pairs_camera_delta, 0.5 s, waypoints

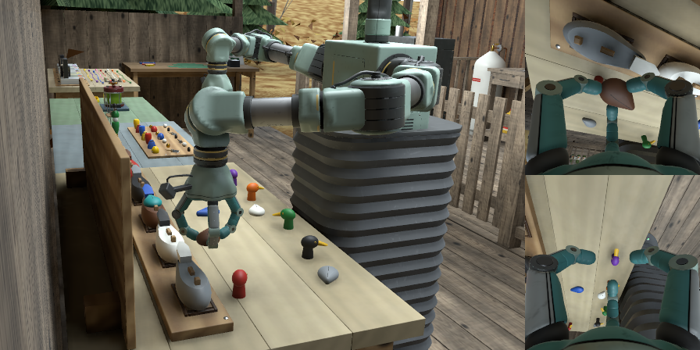R -143 -168 1704, -3 96 28, 100 2 6, 54, tips 0 -34 135, 30 17 136, -30 18 137. L -97 122 993, -4 96 29, -95 -12 29, 37, tips 0 29 132, 21 -12 131, -23 -14 132. Base. Camera 507, 4 -96 -28

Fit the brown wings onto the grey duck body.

R: position x=+0 y=+0 z=+0 rotation rx=-0.1 ry=+0.0 rz=+0.0 grip=+1 thumb thumb_x=+0 thumb_y=+0 thumb_z=+0 index index_x=+0 index_y=+1 index_z=+0 middle middle_x=+0 middle_y=+0 middle_z=+0 | L: position x=-25 y=+24 z=-35 rotation rx=+0.6 ry=-21.3 rz=-6.3 grip=-15 thumb thumb_x=+0 thumb_y=-22 thumb_z=-14 index index_x=-18 index_y=+15 index_z=-14 middle middle_x=+21 middle_y=+20 middle_z=-19 | base forward=+0 left=+0 turn_left=+0.0
